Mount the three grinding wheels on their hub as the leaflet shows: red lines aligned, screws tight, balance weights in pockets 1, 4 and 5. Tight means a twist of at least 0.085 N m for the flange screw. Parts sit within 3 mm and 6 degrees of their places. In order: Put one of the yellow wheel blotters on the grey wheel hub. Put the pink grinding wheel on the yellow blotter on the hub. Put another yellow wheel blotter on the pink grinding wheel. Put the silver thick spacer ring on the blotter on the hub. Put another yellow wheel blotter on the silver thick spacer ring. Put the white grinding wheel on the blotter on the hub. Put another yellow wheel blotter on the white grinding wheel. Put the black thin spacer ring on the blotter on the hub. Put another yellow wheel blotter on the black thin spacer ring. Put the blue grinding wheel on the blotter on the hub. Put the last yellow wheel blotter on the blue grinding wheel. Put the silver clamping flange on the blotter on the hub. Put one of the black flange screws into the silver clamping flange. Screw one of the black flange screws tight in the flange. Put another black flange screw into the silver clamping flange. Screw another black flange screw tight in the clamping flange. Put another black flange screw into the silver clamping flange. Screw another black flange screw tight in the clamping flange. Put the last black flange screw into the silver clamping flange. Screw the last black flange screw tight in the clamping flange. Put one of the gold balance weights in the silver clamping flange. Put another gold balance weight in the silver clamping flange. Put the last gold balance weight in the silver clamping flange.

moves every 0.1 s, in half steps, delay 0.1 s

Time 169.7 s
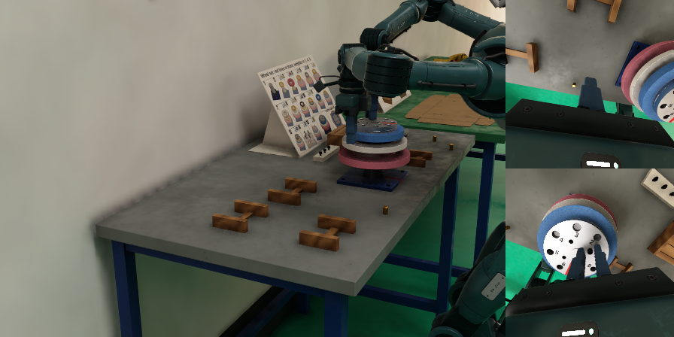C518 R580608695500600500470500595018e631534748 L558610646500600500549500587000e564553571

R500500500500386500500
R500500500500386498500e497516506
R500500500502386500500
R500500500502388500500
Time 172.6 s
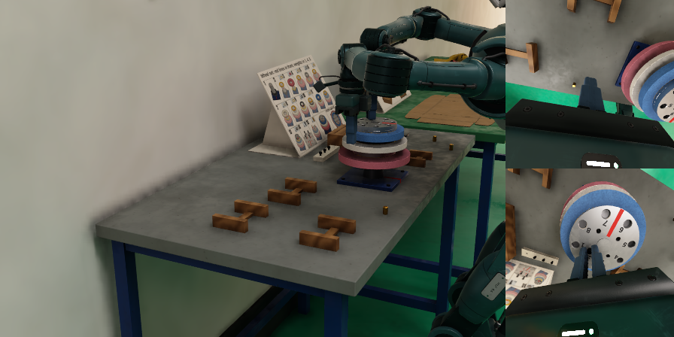C518 R580608695500600500503500400009e630548752 L558610646500600500549500587000e564553571

R500500500498614500500
R500500500500614500500
R500500500500614500500
R500500500500614502500
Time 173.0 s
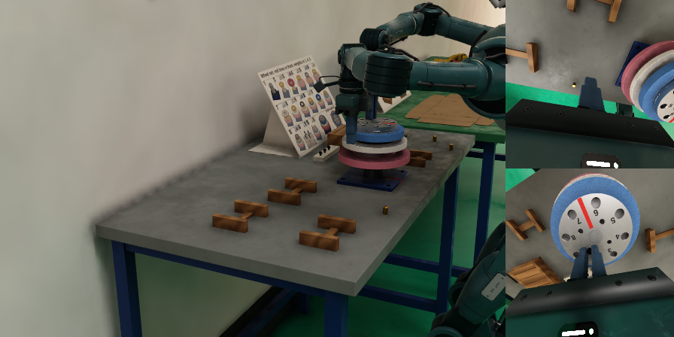C518 R580608695500600500430500429009e630545752 L558610646500600500549500587000e564553571

R500500500498614502500e504478497
R500500500498614500500
R500500500498616500500
R500498500500614500500
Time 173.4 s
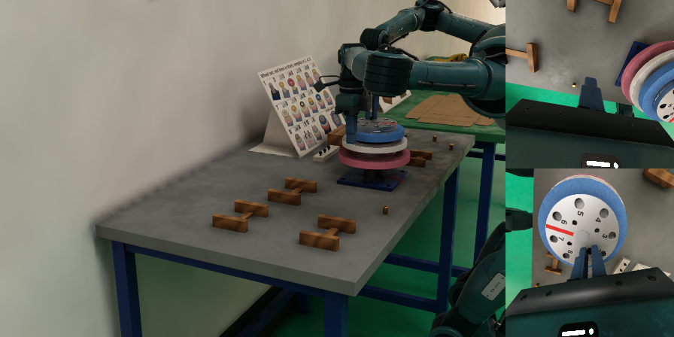C518 R580608695500600500400500503009e630541751 L558610646500600500549500587000e564553571

R500498500500614500500
R500498500500614500500e505474491
R500498498500614502500
R500498498500614502500
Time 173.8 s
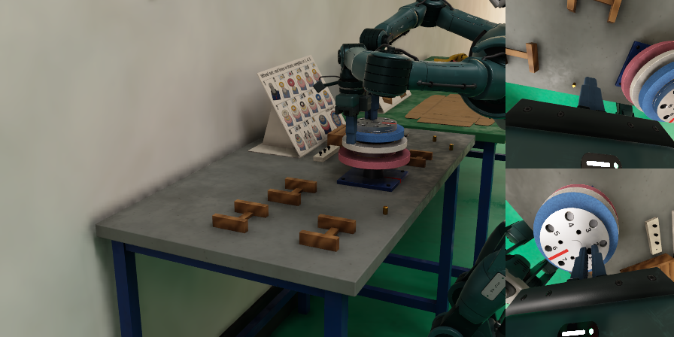C518 R580608695500600500435500576009e631537749 L558610646500600500549500587000e564553571

R500498498498614500500
R500498498498614500500
R500498498500614500500e504470482
R500498498500614500500
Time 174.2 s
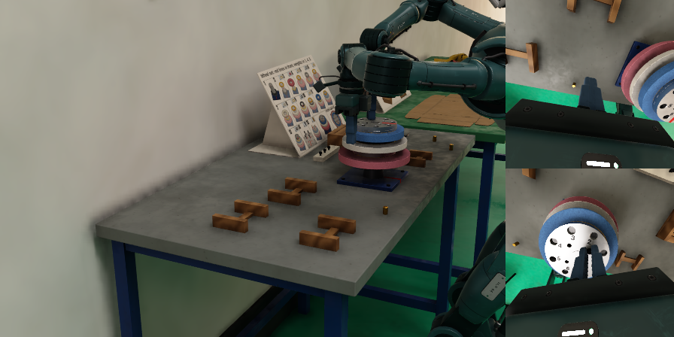C518 R580608695500600500512500599009e632532747 L558610646500600500549500587000e564553571

R500498498498614500500
R500498498498614500500
R500498498498614500500
R500498498500614500500e506464473
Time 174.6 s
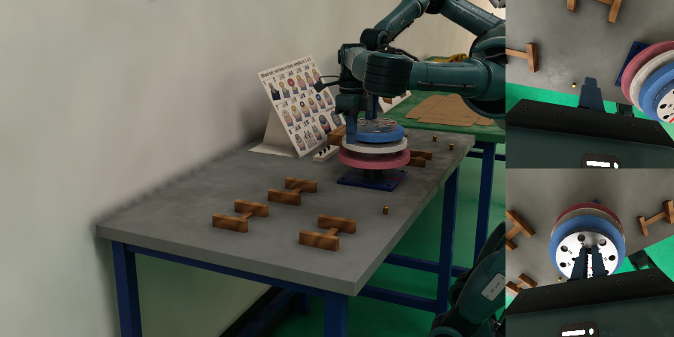C518 R580608695500600500581500559009e633527743 L558610646500600500549500587000e564553571

R500498498500610500500
R500498498500590500500
R500498498498566500500
R500498498498536500500
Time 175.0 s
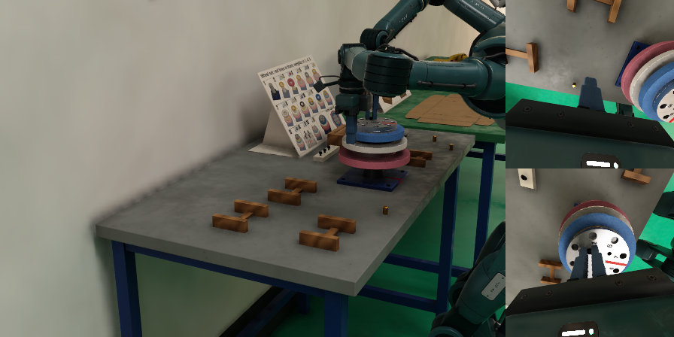C518 R580608695500600501599500487009e634520738 L558610646500600500549500587000e564553571

hold
R500496498500502500500
hold
hold
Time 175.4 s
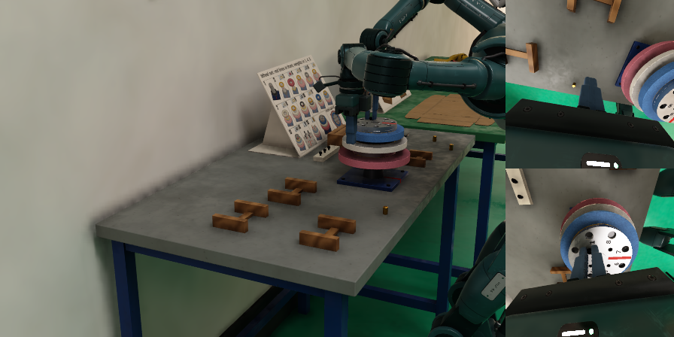C518 R580608695500600500596500471009e634519737 L558610646500600500549500587000e564553571

R500498498500474500510
R500498498500448500509
R500498502502420500500
R500500502502398500500
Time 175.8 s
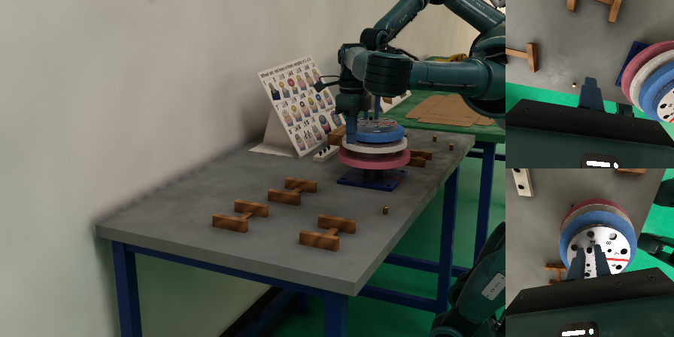C518 R581608695500600500599500487018e634520738 L558610646500600500549500587000e564553571

R500500500500388500500
R500502500500386500500
R500502502502386500500
R500500500502386500500
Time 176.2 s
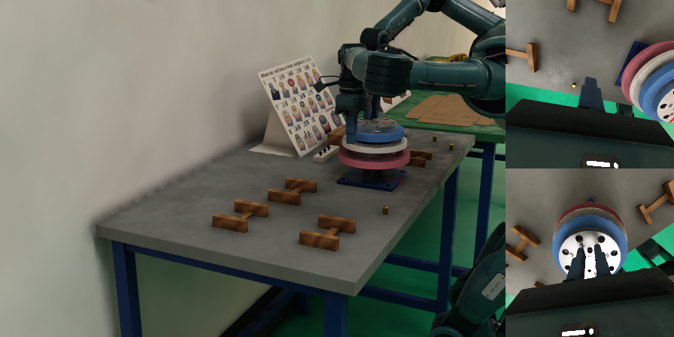C518 R580608695500600500580500560018e633527743 L558610646500600500549500587000e564553571

R500500500500386500500
R500500500500386500500e498522514
R500500502502386500500
R500500500502386500500
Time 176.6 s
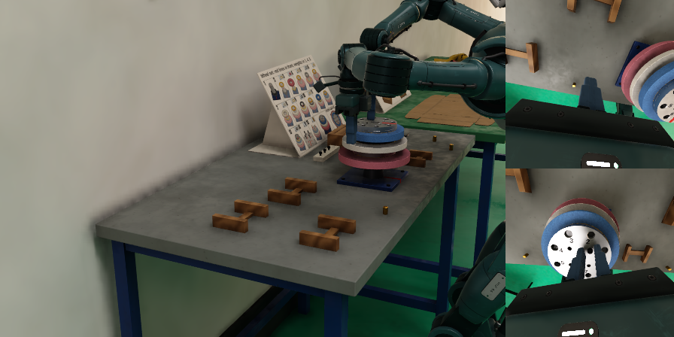C518 R580608695500600500510500599018e632532747 L558610646500600500549500587000e564553571

R500502500500384500500
R502502500500384498500
R500500500502386500500e497516506
R500500500502386500500
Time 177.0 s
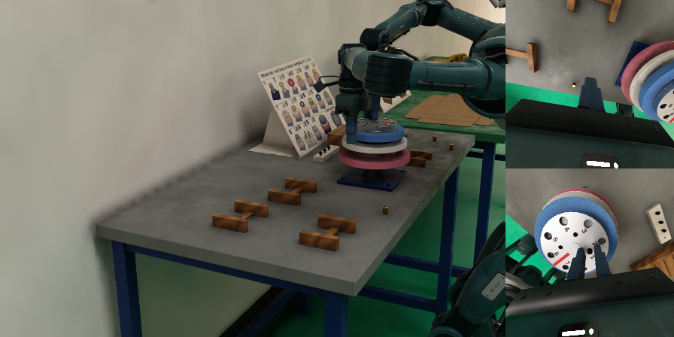C518 R581608695500600500433500574018e631538749 L558610646500600500549500587000e564553571

R500500500500386500500
R500500500500386498500
R500500502502386500500
R500500500502384500500e497514504
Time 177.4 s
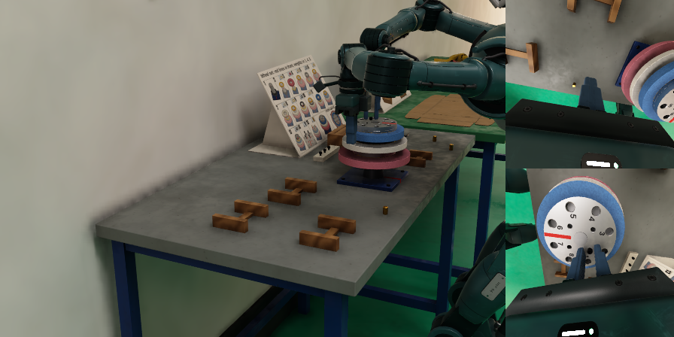C518 R580608695500600500400500502018e630542751 L558610646500600500549500587000e564553571

R500500500500384500500
R500500500500386498500
R500502500502386500500
R500500500502386500500
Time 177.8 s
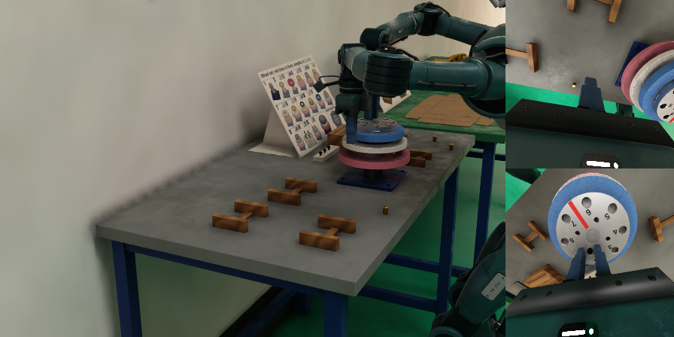C518 R581608695500600500431500427018e630545752 L558610646500600500549500587000e564553571

R500500500502384500500e500508502
R500500500500388500500
R500500500500408498500
R500500500500434498500
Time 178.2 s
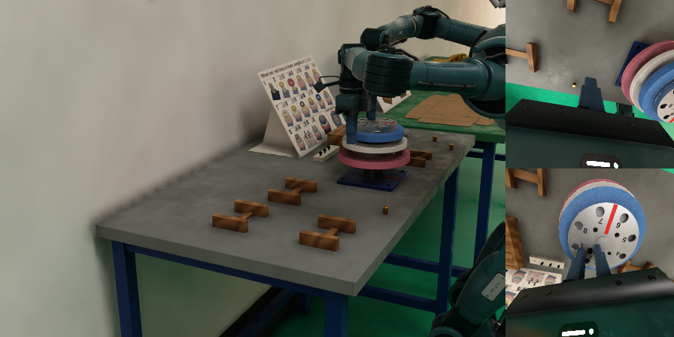C518 R580608695499600500506500400018e630548753 L558610646500600500549500587000e564553571

R500500500500464500500
hold
hold
hold
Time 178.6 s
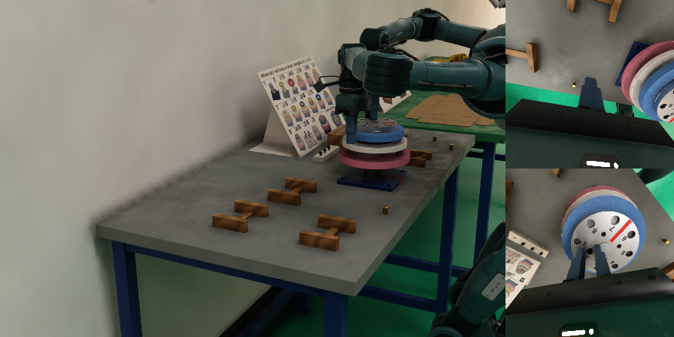C518 R581608695500600500537500407018e630549753 L558610646500600500549500587000e564553571

R500500500500500500483
hold
hold
hold
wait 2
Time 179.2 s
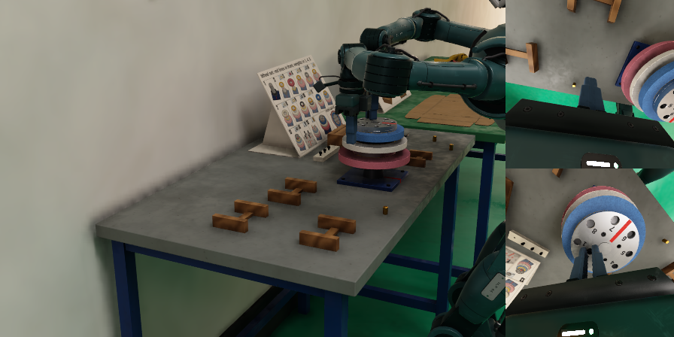C518 R581608695500600500537500407009e630549753 L558610646500600500549500587000e564553571

R500500500500512500500
R500500500500534500500
R500500500500564500500
R500500500500592500500
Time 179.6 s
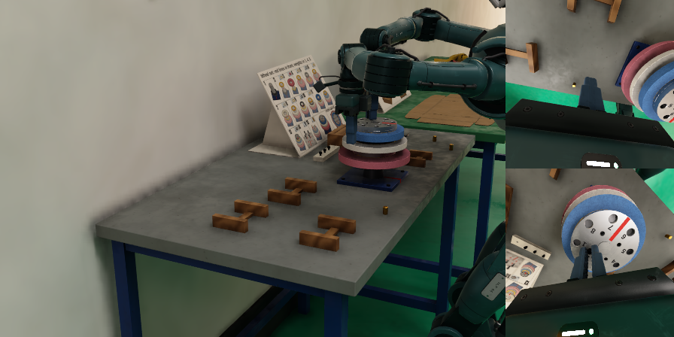C518 R581608695500600500527500404009e630549753 L558610646500600500549500587000e564553571

R500500500500608500500e503480496
R500500500500614500500
R500500500500614500500
R500500500498614500500
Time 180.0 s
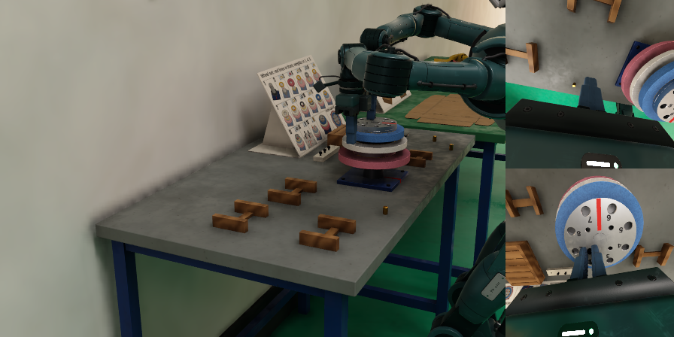C518 R581608695500600500456500410009e630546752 L558610646500600500549500587000e564553571

R500500500498614502500
R500500500500614502500e503480494
R500500500500614500500
R500500500498616500500
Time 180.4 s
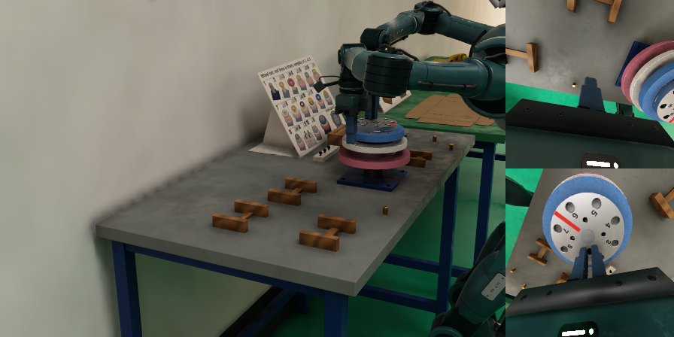C518 R580608695500600500404500471009e630543751 L558610646500600500549500587000e564553571

R500500500498614500500
R500498500500614500500e503476492
R500498500500614500500
R500498500500614500500
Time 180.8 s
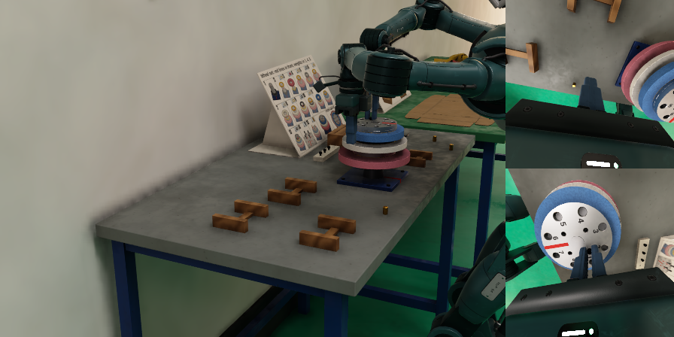C518 R580608695500600500414500551009e631539750 L558610646500600500549500587000e564553571

R502498500498616500500e505474491
R502498500498614500500
R502498500500614500500
R502498500500614500500
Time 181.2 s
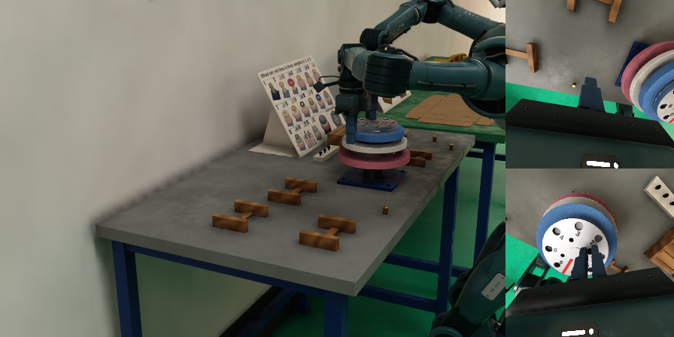C518 R580608695500600500480500598009e632534748 L558610646500600500549500587000e564553571

R500498498500614500500
R500498498498616500500
R500498498498616500500e505468478
R500498498498614500500
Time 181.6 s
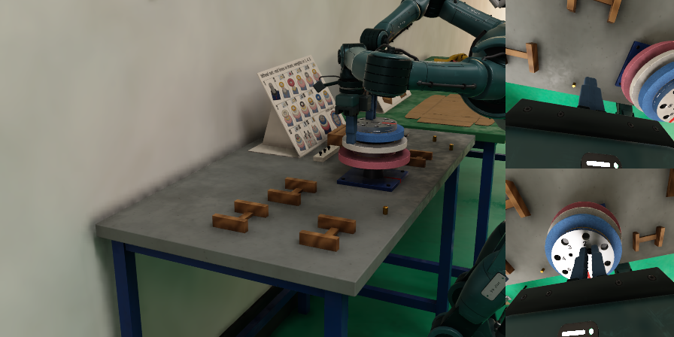C518 R580608695500600500559500581009e632529745 L558610646500600500549500587000e564553571

R500498498500614500500
R500498498500614500500
R500498498498600500500
R500498498498580500500
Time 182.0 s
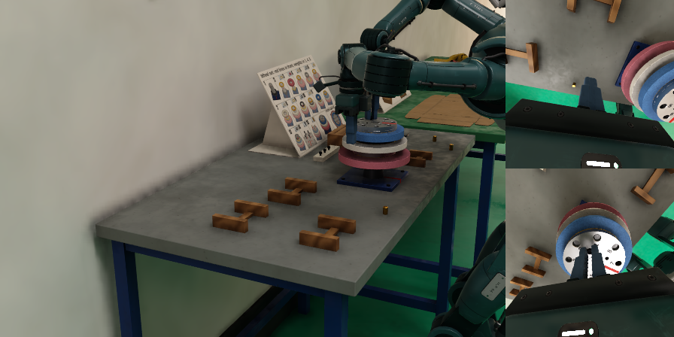C518 R580608696500600501599500511009e633523740 L558610646500600500549500587000e564553571

R500498498498552500500
R500498498500524500500
hold
hold
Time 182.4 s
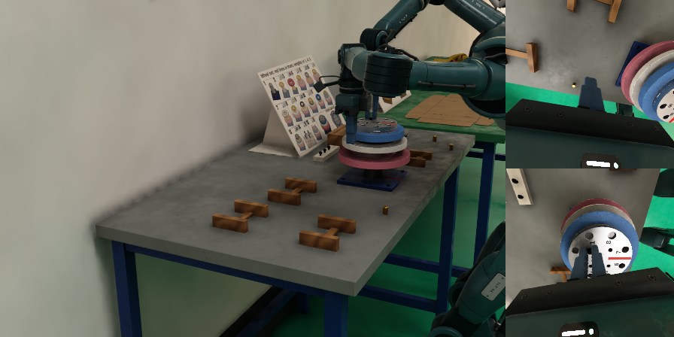C518 R581608696500600500596500471009e634520738 L558610646500600500549500587000e564553571

R500498498500476500510
R500498498500448500509
R500498498500418500500
R500500500500398500500
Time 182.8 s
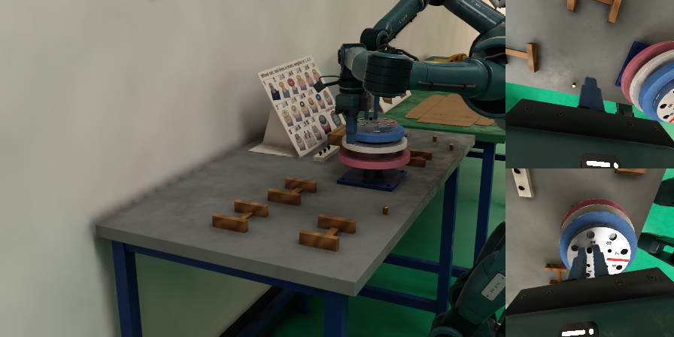C518 R581608695500600500599500487018e634521739 L558610646500600500549500587000e564553571

R500502502500388500500
R500500502502386500500
R500500500502384500500e496524516
R500500500502386500500
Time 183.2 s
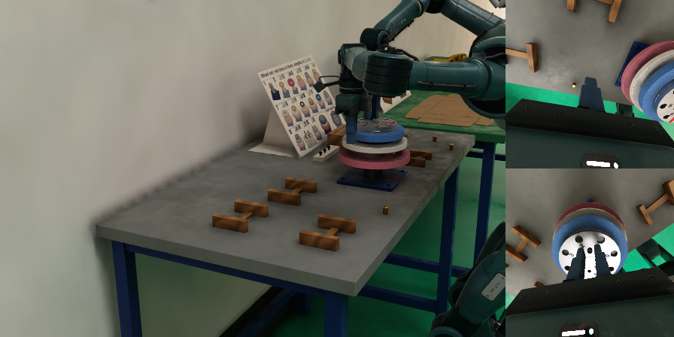C518 R580608695500600500580500560018e633527744 L558610646500600500549500587000e564553571

R500500500500386500500
R500500500500386500500
R500502502502386500500
R500502500502384500500
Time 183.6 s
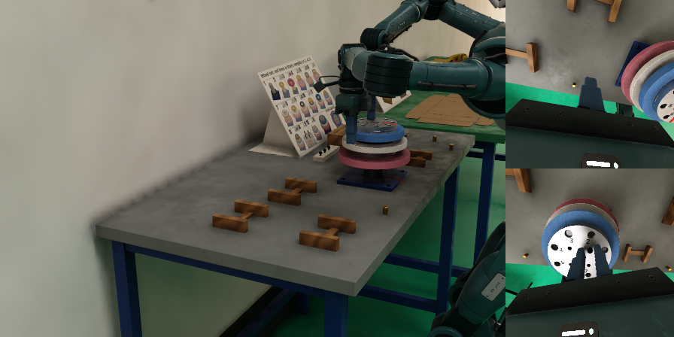C518 R580608695500600500510500599018e632533747 L558610646500600500549500587000e564553571

R500500500502384500500e497518508
R500500500500384498500
R500500500500386498500
R500500500500386500500
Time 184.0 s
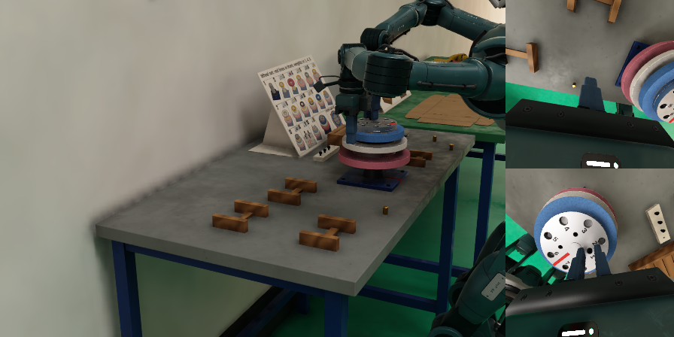C518 R580608695500600500433500574018e631538749 L558610646500600500549500587000e564553571

R500500500502386500500
R500500500502384500500e497514504
R500500500500384500500
R500500500500386500500
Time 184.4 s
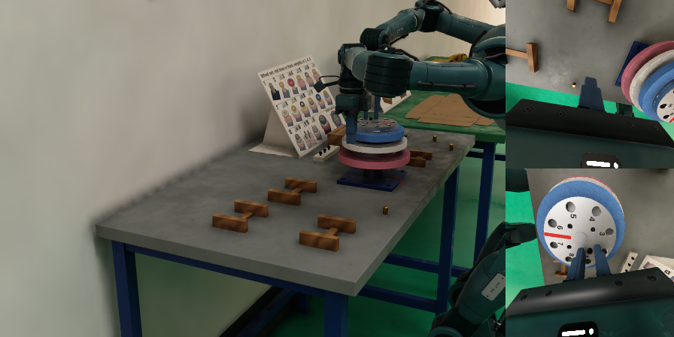C518 R580608695500600500400500501018e630542751 L558610646500600500549500587000e564553571

R500502500502386500500
R500502500502384500500
R500500500500384500500e498510502
R502500500500386498500
